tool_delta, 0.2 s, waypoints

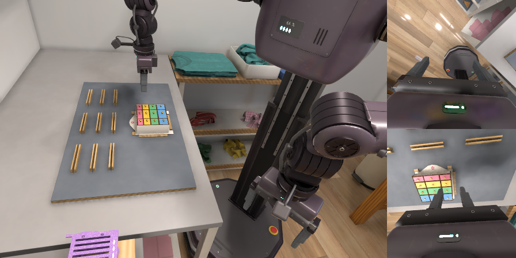R -124 429 770, 1 100 -1, -22 1 98, 41. L 235 453 278, 0 100 0, -74 0 68, 110. Base. Camera 564, 9 62 78, 99 -14 0

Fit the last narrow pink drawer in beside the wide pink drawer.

R467535467500500500540 L499500500500500500500 B500500500
